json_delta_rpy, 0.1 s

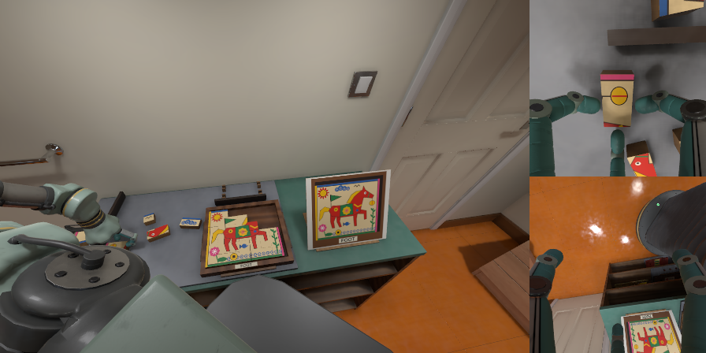R 266 -382 1098, 0 0 -100, 0 100 0, 142, tips 0 -82 147, 71 41 147, -71 41 147. L 113 638 795, 0 0 -100, 37 93 0, 46, tips 0 31 133, 27 -15 133, -27 -16 133. Base. Camera 93 45 1418, 63 39 -67, 52 -85 0

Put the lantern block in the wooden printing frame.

{"left": {"position": {"x": 0.3, "y": 0.1, "z": -0.3}}}
